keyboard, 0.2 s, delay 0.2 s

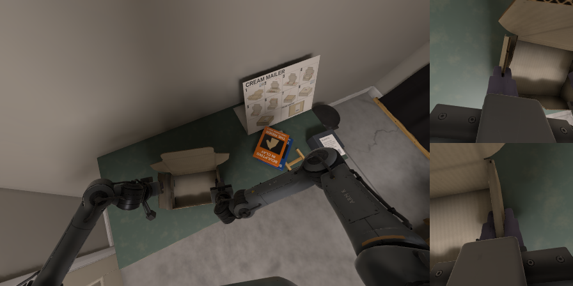R 21 853 142, -9 76 64, 99 -1 16, 13. L -235 755 108, 12 95 28, 97 -17 16, 3. Base. Head -8 68. Camera 886, 0 93 37, 100 0 0

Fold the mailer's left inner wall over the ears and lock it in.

R> x13 L> f1 z40
